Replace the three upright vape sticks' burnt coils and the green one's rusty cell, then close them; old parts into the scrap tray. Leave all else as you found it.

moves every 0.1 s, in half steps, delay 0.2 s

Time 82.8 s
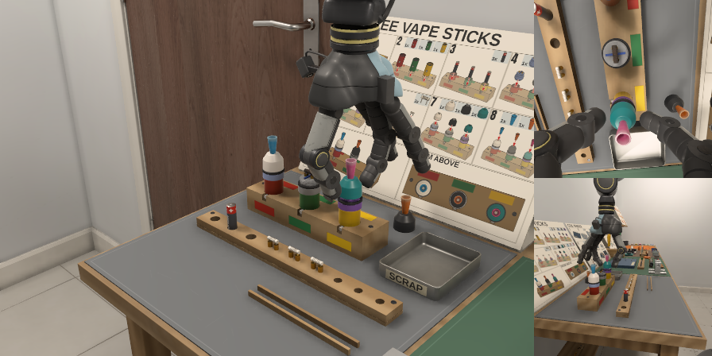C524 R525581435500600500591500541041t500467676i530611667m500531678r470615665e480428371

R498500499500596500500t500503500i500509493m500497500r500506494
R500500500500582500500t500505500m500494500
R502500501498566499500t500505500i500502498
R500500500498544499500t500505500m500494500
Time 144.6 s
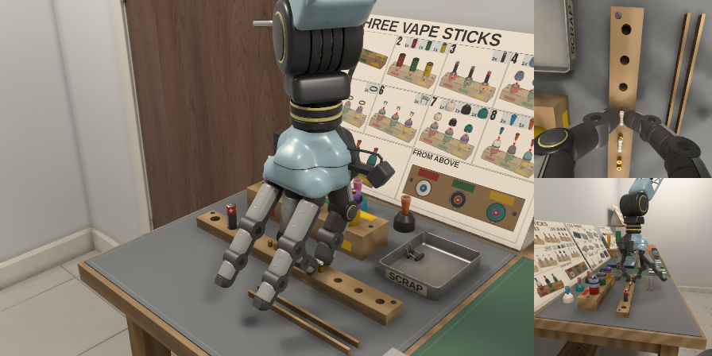C524 R512598413500600500428500430002t500484676i530621660m500509679r470624657e520447332

R500500500t500505499i500496503m500495498r500493506
Ri500496503r500492506
Ri500496503
Ri500495503
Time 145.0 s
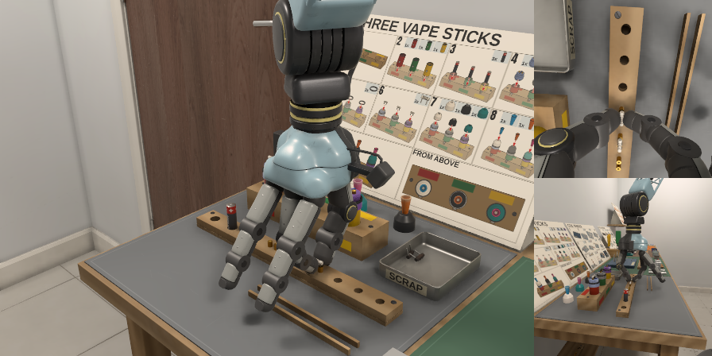C524 R512598413500600500428500430001t500485676i530616664m500509678r470616664e520447332

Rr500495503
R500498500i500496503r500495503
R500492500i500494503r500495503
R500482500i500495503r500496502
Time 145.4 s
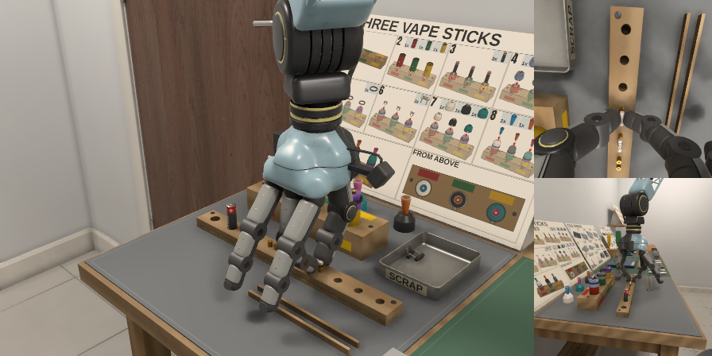C524 R512598414500600500428500430001t500485676i530611668m500510678r470609668e520447332

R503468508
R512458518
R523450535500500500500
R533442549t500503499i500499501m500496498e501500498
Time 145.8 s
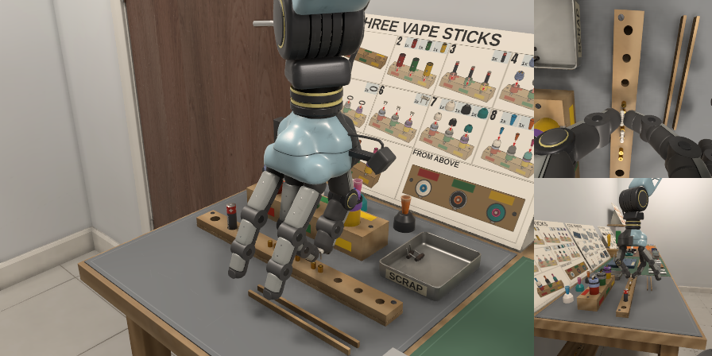C524 R513591415500600500428500430000t500487675i530606670m500508677r470605671e518444331

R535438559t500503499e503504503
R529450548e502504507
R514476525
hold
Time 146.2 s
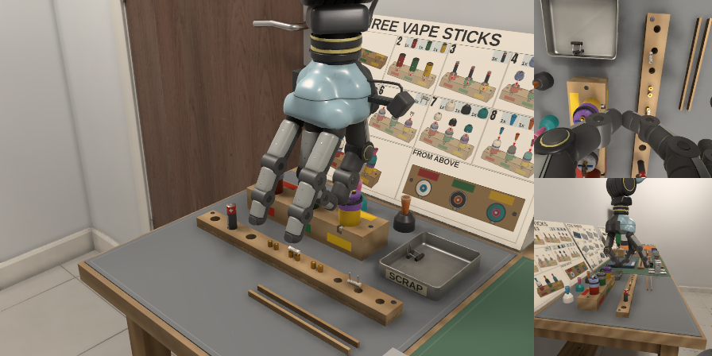C524 R519579426500600500429500430000t500487675i530606671m500507677r470605671e518444331

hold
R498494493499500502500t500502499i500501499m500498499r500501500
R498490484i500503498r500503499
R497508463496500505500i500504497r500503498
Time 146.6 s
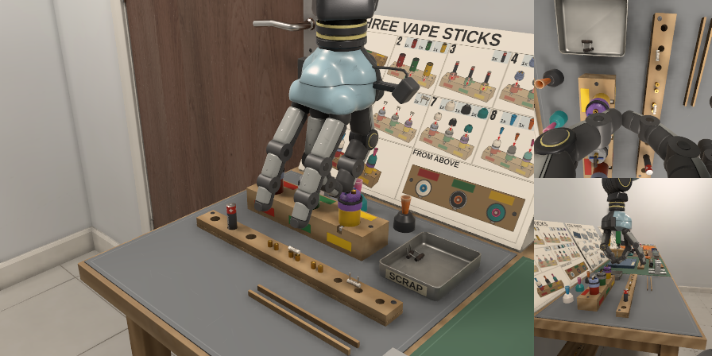C524 R520578427499600499428499430000t500487675i530605671m500507677r470606670e518444331

R494532442493500508500m500497499r500502498
R494544427490500509500r500502499
R492546420490500509500i500502499r500502499
R492546422490500509500
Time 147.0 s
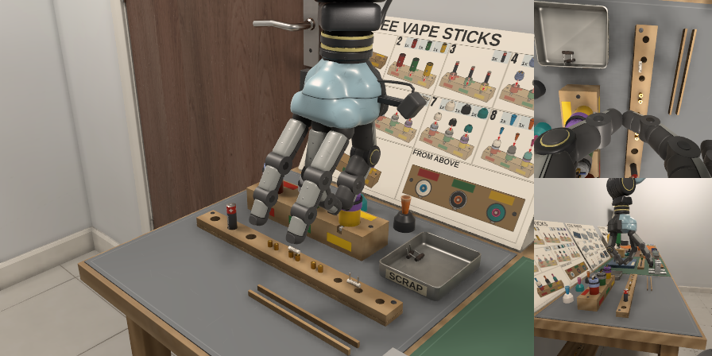C524 R519583415494600495429492430000t500488675i530609669m500508677r470609668e520445326

R493546429490500509500
R493540450493500508500
R497532473
R504522495
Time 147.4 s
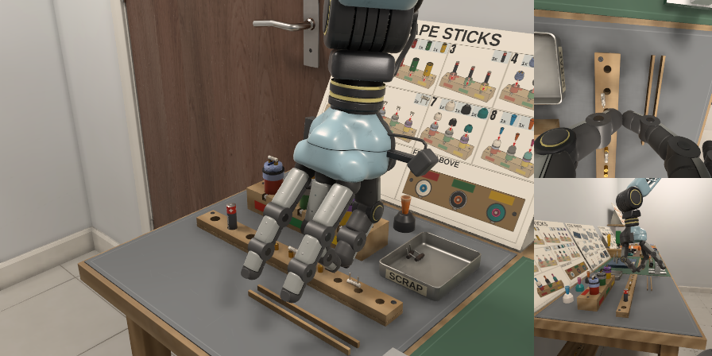C524 R517593400488599489429484431000t500488675i530611668m500508677r470610668e523449320

R508512507
R511506511
R513502511e509514504
R513500511
